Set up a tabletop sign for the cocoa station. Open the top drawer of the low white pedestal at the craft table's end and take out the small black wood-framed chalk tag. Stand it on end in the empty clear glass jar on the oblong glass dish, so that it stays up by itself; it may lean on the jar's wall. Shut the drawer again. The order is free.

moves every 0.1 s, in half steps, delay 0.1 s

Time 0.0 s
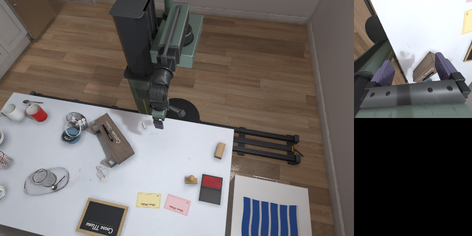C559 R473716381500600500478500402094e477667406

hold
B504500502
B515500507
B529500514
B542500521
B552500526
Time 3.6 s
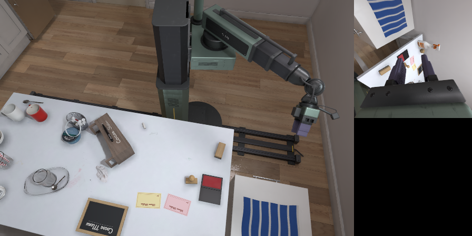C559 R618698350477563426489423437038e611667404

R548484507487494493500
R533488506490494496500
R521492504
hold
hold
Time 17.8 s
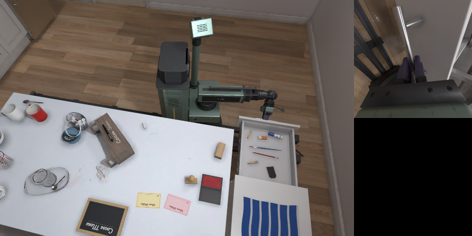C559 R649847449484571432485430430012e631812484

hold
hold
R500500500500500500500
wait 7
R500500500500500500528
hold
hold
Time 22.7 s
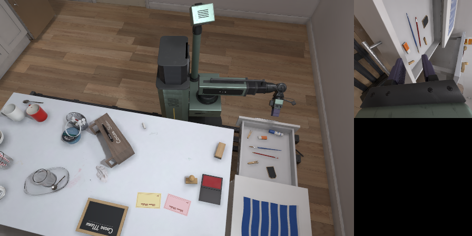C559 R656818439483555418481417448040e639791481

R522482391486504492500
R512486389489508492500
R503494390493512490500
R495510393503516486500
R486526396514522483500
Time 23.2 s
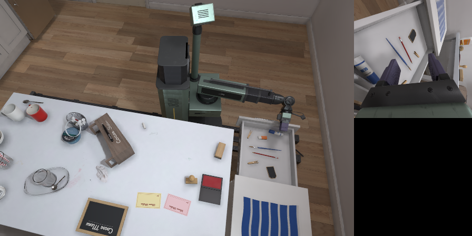C559 R660815409480549415470414458066e646791458

R479538403521530478500
R473546410526534475500
R470550424531534474500
R472550437533534471500
R475548445532536470500
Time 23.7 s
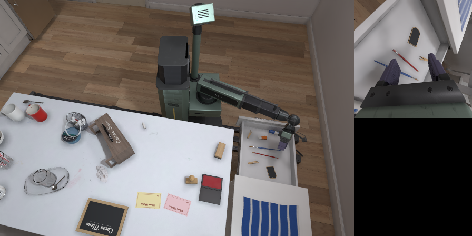C559 R654825383471570434442433454066e646791428

R476542447533536471500
R478538448533536471500
R476532450530536471500
R478526451530536471500
R478522451530536471500
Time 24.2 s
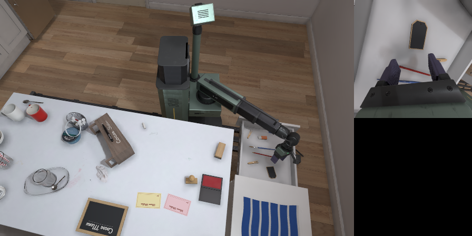C559 R647836369478592469412467465066e640791401

R481514454526532473500
R484508462521526478500
R488504469517520483500
R490502476512516487500
R491502483508512491500
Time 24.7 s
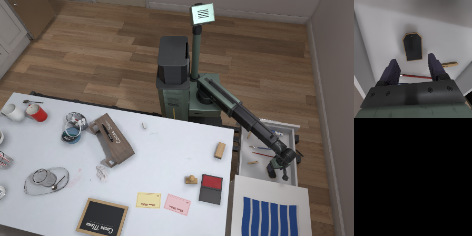C559 R642840357495600495401495487066e629791379

R496500490506506494500
R498500496503502497500
hold
hold
R500506500
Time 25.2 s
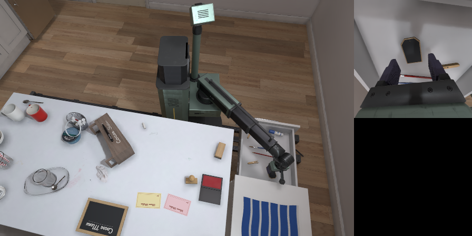C559 R641840355500600500400500493066e626791375

R500518500e500518500
R500534500e500532500
R500544500e500542500
R500546500e500544500
R500538500e500538500
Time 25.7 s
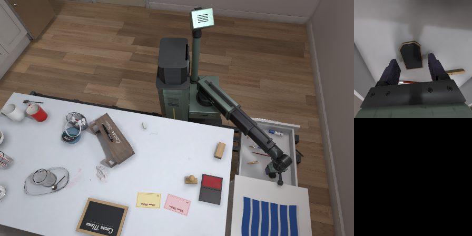C559 R641847355500600500400500492066e626797375

R500522500e500522500
hold
hold
hold
hold
R500500500500500500460
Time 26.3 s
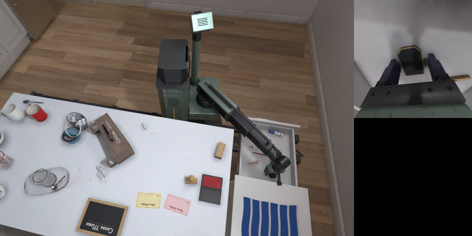C559 R641851355500600500400500492066e626803375

R500500500500500500460
R501500499500500500460
R500500500500500500460
R500500500500500500490
R500500500500500500490
R500500500500500500490
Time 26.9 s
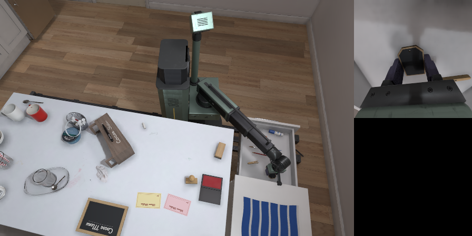C559 R641851355500600500400500492049e626803375

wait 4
R500498500
R500490500e500490500
R500478500e500478500
R500464500e500466500
R500450500e500458500
R500440500e500456500
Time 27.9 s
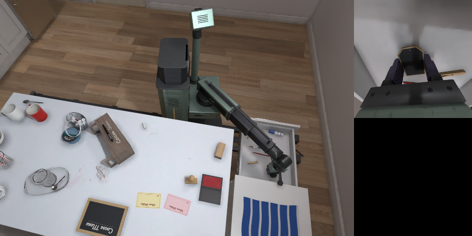C559 R641845355500600500400500492049e626798375

R500442500e500456500
R500444500e500458500
R500444500e500458500
R500444500e500458500
R500444500e500456500
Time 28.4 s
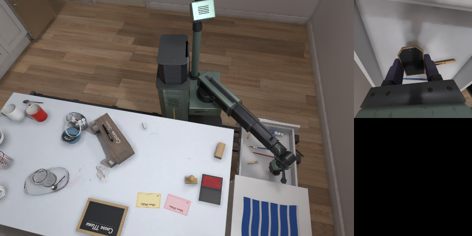C559 R641833355500600500400500492049e626785375

R500444500e500456500
R500448500e500458500
R500460500e500460500
R500478500e500478500
hold
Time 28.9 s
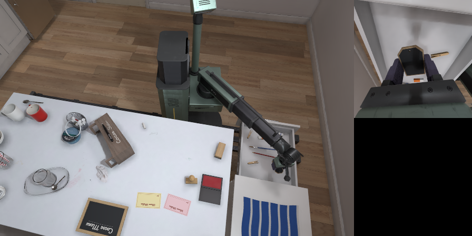C559 R641821355500600500400500492049e626773375

hold
R500502497500490500500
R500500494500480500500
R500500489500468500500
R497500486500458500500
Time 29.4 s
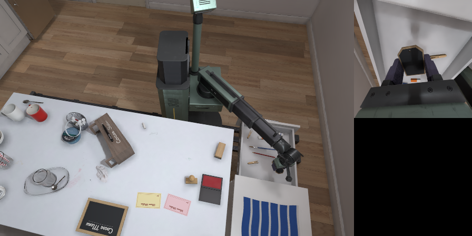C559 R641821354500600500402500482049e626773374

R497500483500446500500
R497500480500438500500
R495500479500436500500
R495500479500436500500
R497500480499436501500
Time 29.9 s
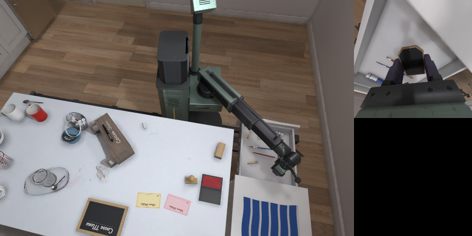C559 R640821349500600500426500433049e626773370

R497500480499436501500
R495500479500434500500
R495500479500434500500
R495500479500436500500
R495500479500436500500
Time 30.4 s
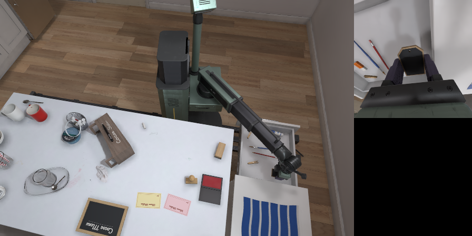C559 R639821343500600500480500402049e625773364

R495500479500434500500
R495500479500434500500
R495500479499434499500
R494500480499434499500
R494500480500436500500
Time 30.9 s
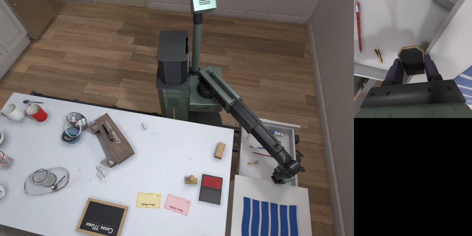C559 R638821337500600500542500409049e624773359

R495500479500436500500
R495500479500434500500
R494500480499436501500
R494500483499444501500
R495500485500452500500
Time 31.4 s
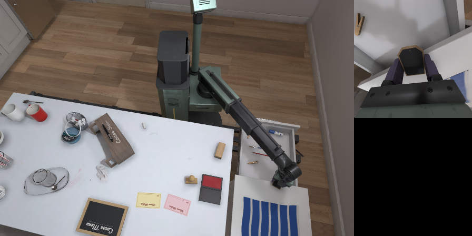C559 R636821332500600500587500450049e623773354

R495500487500462500500
R497500492500472500500
R498500493500482500500
R498500496500488500500
hold
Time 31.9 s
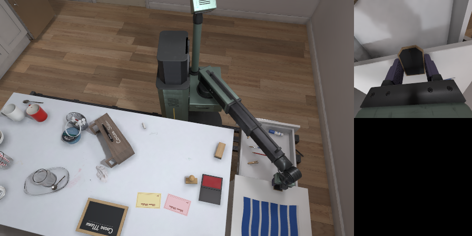C559 R635821329500600500597500477049e623773351

R500500500500498500500
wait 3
R500502500
R500504500
R500506500
R500508500
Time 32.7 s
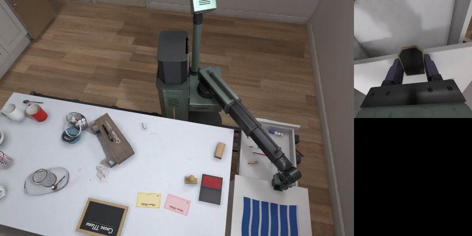C559 R635822329500600500598500479049e623773350

R500508500
R500508500
R500508500
R500508500
R500500500
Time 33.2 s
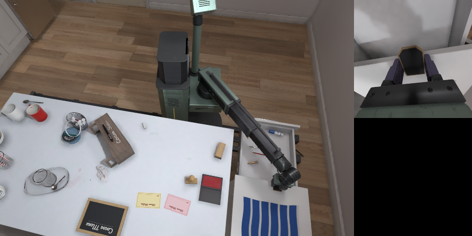C559 R635824329500600500598500479049e623775350

hold
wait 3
R500500500500500500519
hold
hold
hold
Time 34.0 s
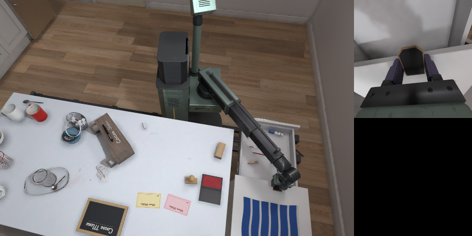C559 R635824329500600500598500479049e623775350

hold
hold
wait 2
R500498500
R500492500e500492500
R500484500e500484500
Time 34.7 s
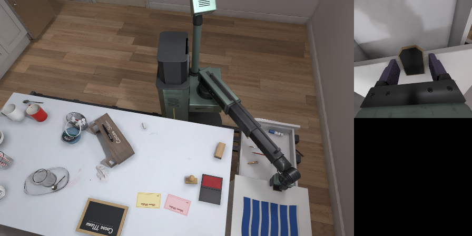C559 R635824329500600500598500479068e623775350

R500486500e500486500
hold
hold
R503500517500500500504
R509500537
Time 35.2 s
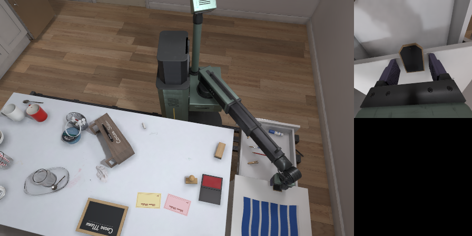C559 R635822329500600500598500479068e623773350

R515500559499502501500
R519500576497504506500
R528498593490514516500
R535496600482526524500
R538490600475532526500
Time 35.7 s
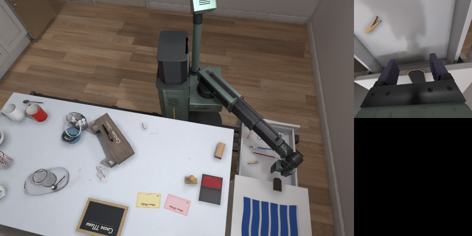C559 R641821349491599495596507471072e628773369

R533486593468534525500
R530480587464532521500
R527476581461530518500
R524472576458528512500
R521468573455528507500
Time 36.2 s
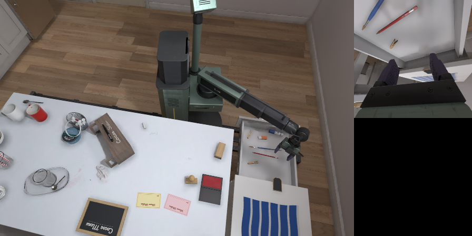C559 R650816374467589469580509440072e645773402

R520466572453526502500
R519464570452522498500
R517462569453520494500
R517458569452518490500
R516456568452514487500
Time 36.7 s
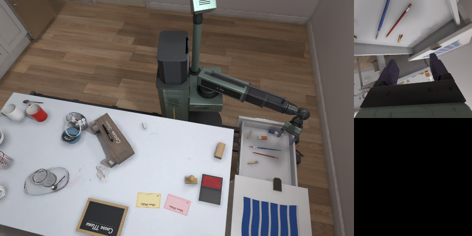C559 R655806393458569441564476427072e653773431

R514456566452512484500
R513454565453510480500
R511454566453508477500
R509454566453506474500
R509454566454504473500
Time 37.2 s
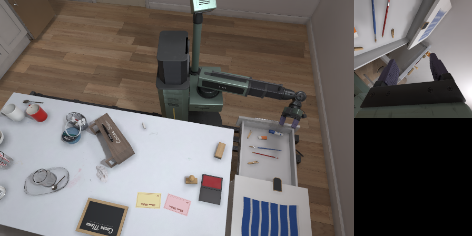C559 R659794412462544419548434442072e653772456

R506454566456502471500
R504452565458498468500
R501452565460496467500
R501454565461496465500
R500458558467494468500
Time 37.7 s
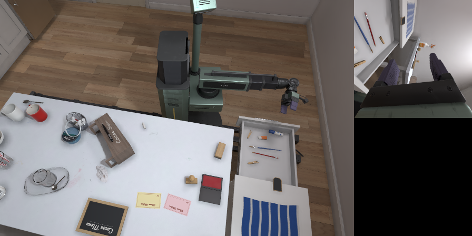C559 R660781431472517406523406476072e649773478

R498464548473494474500
R497472538478494479500
R498480528484496485500
R499486518490498490500
R500492511493498493500
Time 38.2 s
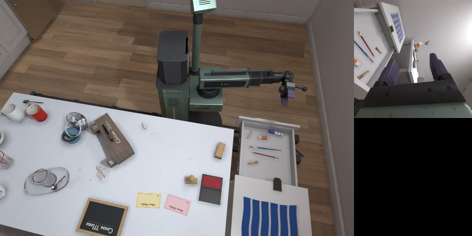C559 R659774443479502402502400498072e645773490

R500496506
hold
hold
hold
R500506500
R500516500e500514500
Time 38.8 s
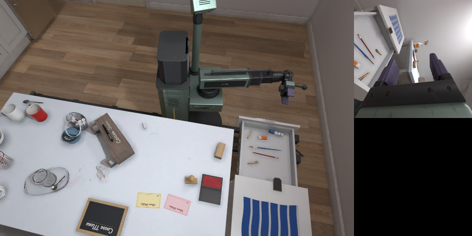C559 R659773444479500402500400500072e644773491

R500526500e500526500
R500536500e500536500
R500546500e500542500
R500554500e500544500
R500556500e500544500
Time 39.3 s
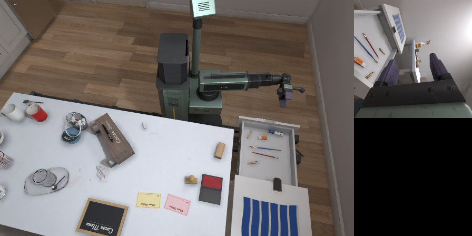C559 R659782444479500402500400500072e644781491

R500554500e500542500
R500550500e500542500
R500550500e500542500
R500550500e500542500
R500548500e500544500
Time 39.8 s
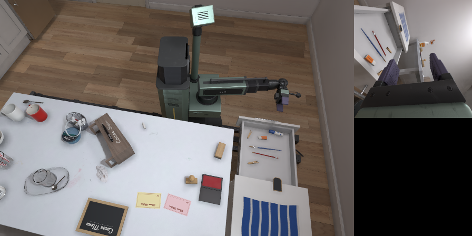C559 R659795444479502402500400498072e644793491

R500550500e500544500
R500550500e500542500
R500550500e500544500
R500550500e500542500
R500550500e500544500
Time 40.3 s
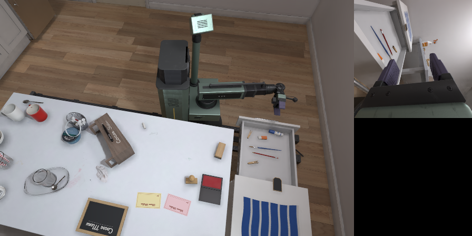C559 R659808444479502402500400498072e644806491

R500548500e500544500
R500548500e500542500
R500548500e500544500
R500542500e500544500
R500530500e500536500
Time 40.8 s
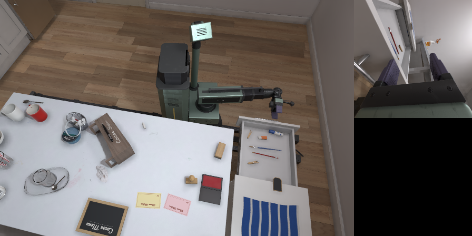C559 R659820444479501402500400499072e644818491

R500518500e500520500
hold
hold
R498500490
R495500482
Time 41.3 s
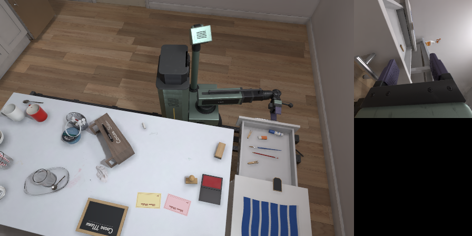C559 R659823444479500402500400500072e644823491

R495500476
R494500469
R491500461
R489500451
R487500444
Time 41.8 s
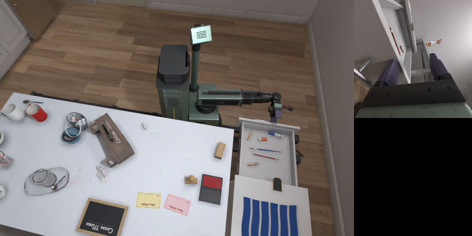C559 R658823435479500402500400500072e643823485

R487500441
R487500435
R487500432
R486500431
R486500434
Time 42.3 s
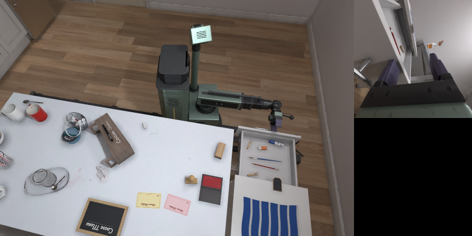C559 R654823417479500402500400500072e640823471

R486500434
R486500431
R486500431
R486500434
R486500434
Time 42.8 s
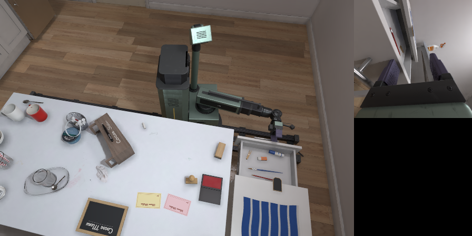C559 R650823398479500402500400500072e637823456

R487500432
R487500432
R486500434
R484500432
R487500432
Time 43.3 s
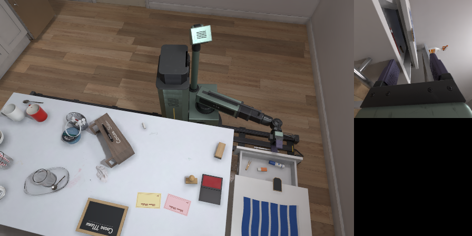C559 R646823380480500402500400500072e634823441

R486500434
R486500437
R486500439
R489500442
R489500445
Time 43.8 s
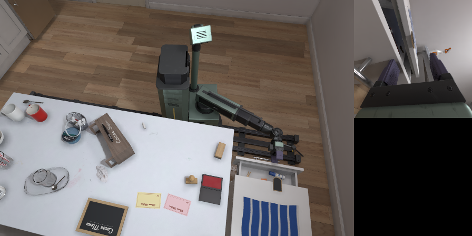C559 R642823362480500402500400500072e632823426

R489500448
R490500452
R491500455
R491500458
R492500459
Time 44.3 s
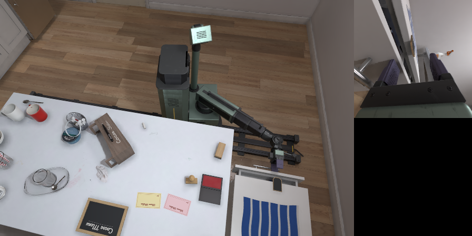C559 R639823349480500402500400500072e631823414

R492500462
R494500466
R494500469
R494500472
R495500476
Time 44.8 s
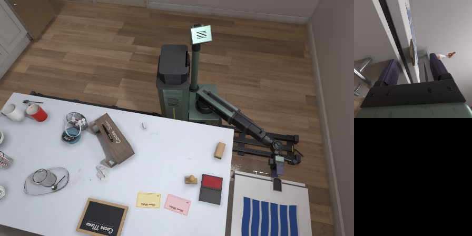C559 R637823339479500402500400500072e630823405

R495500479
R497500480
R497500483
R498500487
R498498490
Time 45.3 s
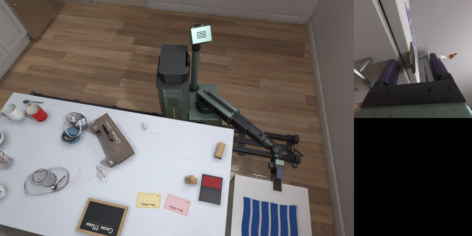C559 R636823334479500402500400500072e629823400

hold
R500500500
hold
hold
hold
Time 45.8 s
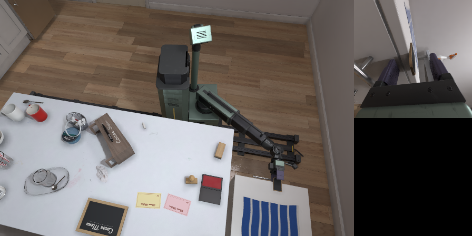C559 R636823333479500402500400500072e629823399

hold
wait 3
R500500500500500500460
R500500500500500500460
R500500500500500500460
hold
